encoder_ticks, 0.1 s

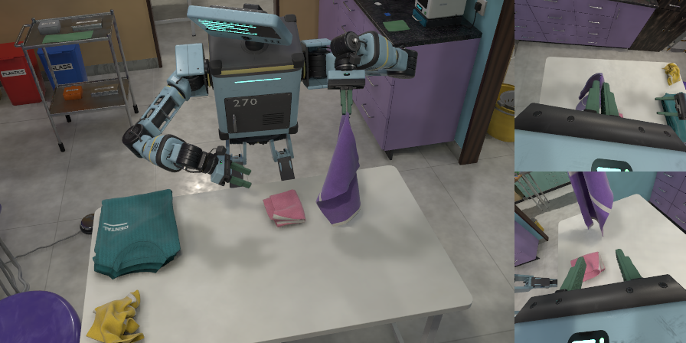R joints 79 41 -53 97 109 -62 -44, 519 -77 1073, 5 86 -51, 100 -7 0, 55. L joints 128 54 -70 114 78 -90 51, 515 243 1305, 73 -10 -67, -14 -99 -1, 5. Torso joints 468. Base. Camera 1767 -105 2172, -76 4 -65, 9 99 -5
2951,2510,1440,3155,3283,1343,1552,55,3510,2659,1257,3342,2932,1027,2628,5,468,0,0,2048

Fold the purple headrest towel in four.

2951,2510,1440,3156,3282,1344,1553,55,3510,2660,1257,3343,2933,1027,2629,7,468,-17,33,2058
